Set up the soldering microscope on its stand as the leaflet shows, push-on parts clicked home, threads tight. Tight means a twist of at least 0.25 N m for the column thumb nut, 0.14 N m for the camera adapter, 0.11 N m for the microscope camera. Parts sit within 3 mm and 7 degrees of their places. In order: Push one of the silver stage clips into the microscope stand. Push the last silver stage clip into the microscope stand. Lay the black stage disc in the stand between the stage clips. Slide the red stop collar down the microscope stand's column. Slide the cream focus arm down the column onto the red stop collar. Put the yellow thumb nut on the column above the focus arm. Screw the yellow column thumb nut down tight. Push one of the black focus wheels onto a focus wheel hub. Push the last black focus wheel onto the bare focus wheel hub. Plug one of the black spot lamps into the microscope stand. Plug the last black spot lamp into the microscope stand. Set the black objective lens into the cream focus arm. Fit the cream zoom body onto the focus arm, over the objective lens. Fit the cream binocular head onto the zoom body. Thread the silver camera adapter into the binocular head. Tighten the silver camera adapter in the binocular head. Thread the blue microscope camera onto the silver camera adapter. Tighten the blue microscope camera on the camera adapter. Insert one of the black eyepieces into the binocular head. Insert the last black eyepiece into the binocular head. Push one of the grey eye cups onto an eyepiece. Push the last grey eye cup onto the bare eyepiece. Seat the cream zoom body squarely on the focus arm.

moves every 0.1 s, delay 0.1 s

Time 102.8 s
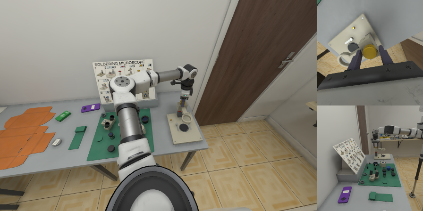C546 R542625381501600500516500599049e467559330

hold
hold
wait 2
R501500500500500500460
R501500500500500500460
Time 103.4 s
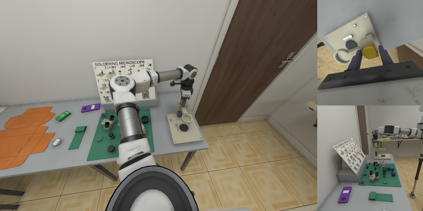C546 R542625381501600500506499600049e467558330

R500500500500500500460
R500500500500500500460
R500500500500500500490
R500500500500500500490
R500500500500502500490
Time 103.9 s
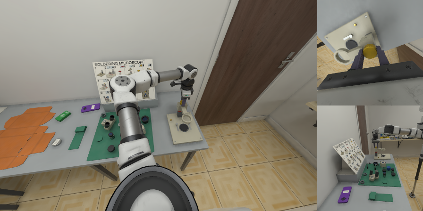C546 R543625381501600500506500600037e467558330

R500500501500513500500
R500500501500526500500
R500500501500539500500
R500500501500548500500
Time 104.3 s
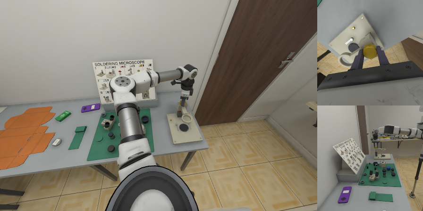C546 R543625381501600500531500595037e467559330

R500500501500553500500
R500500501500554500500
R500500501500554500500
R500500501500553500500
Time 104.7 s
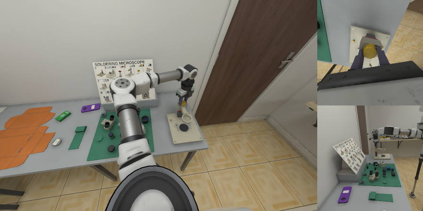C546 R543625381500600500588500548037e467561331

R500500501500553500500
R500500501500554500500e499510501
R500500501500554500500
R500499501500554500500
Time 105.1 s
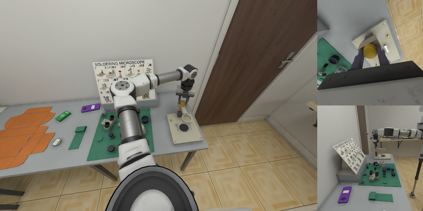C546 R542625381500600500596500473037e467564331

R501499501500554500500
R501499501500553500500
R501499501500553500500
R501499501500554500500
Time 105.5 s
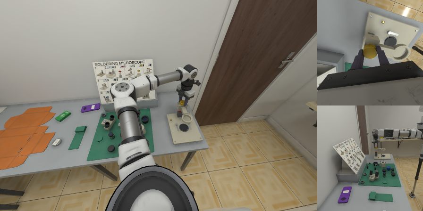C546 R542625381500600501550500414037e466566331

R501499501499554500500
R501499501499554500500
R501499501499554500500
R501499501499554500500
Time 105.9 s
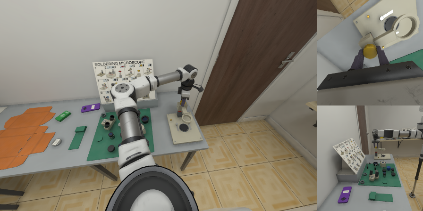C546 R542625381500600501475501403037e466567331

R501499500499553500500
R501499500499551500500
R501499500499538500500
R501499500499524500500
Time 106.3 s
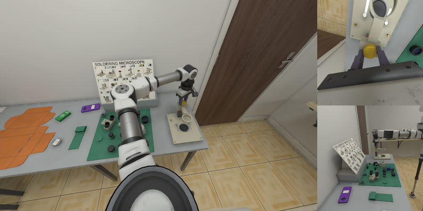C546 R542626381500600501417501445037e466568331

R501499500499516500500
R501499500499514500500
R501499500500514500500
R501499500500515500500
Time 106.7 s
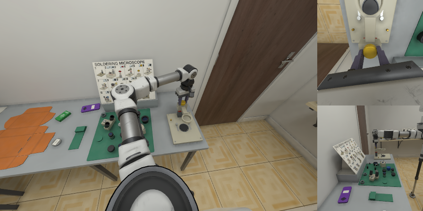C546 R542626381501600501406501466037e466569331

R501499500500515500500
R501499500500515500500
R501499500500515500500
R501499500500515500500
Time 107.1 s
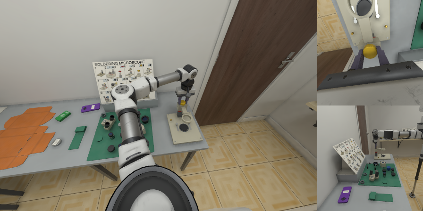C546 R542626381501600500401501486037e466569331

R501499500500515500500
R500499500500516500500
R501499500500516500500
R501499500500515500500
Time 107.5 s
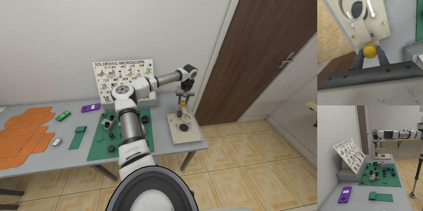C546 R542626381501600500400501505037e466569331

R501499500500516500500
R500499500500517500500
R500499500500517500500
R500499499500515500500
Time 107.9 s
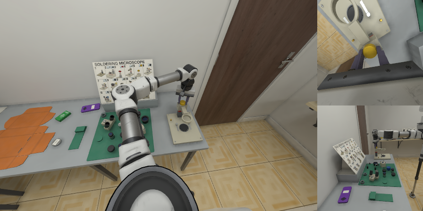C546 R542626381500600500403500525036e466569331

R500499499500511500500
hold
hold
hold
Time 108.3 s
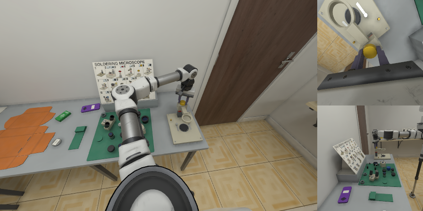C546 R542626381500600500406500534036e466569331

hold
hold
hold
hold
R500499500500502500500
R500499500500500500513
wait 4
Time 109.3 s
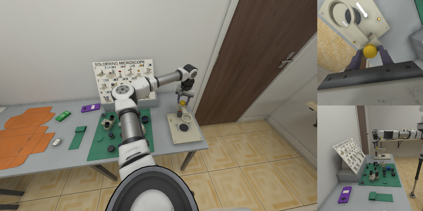C546 R543625381500600500406500534049e466569331

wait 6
R500501500
hold
hold
hold
R500488500
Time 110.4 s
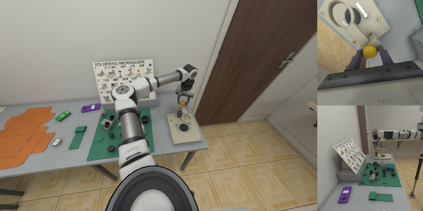C546 R542626381500600500406500534049e466569331

R498477499500499500509
R490473496501493498500
R480477492502485496500
R467491488503477493500e456503479
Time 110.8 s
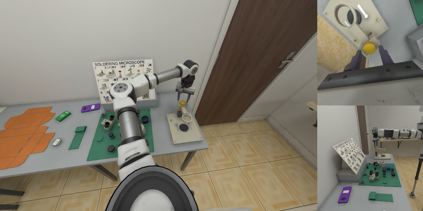C546 R541618381501600501405501530053e464566330

R459505484503471491500e446513471
R454514482502468490500
R454515482501467489500
R454515481500467488500
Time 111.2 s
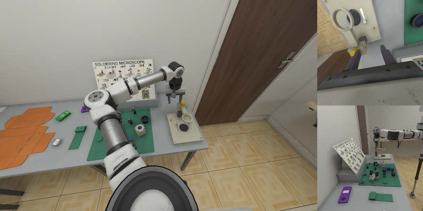C546 R525618375512599508401512492058e444569319

R454514481499468487500
R454514481498468487500
R454514482497469486500
R455515482496469486500
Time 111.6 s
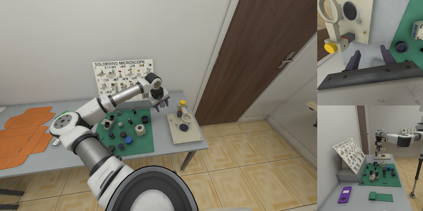C546 R505624367524596516420529448058e423578298

R455515482495469485500e476532439
R454514482494470484500
R454514482494471484500
R454514482492471483500
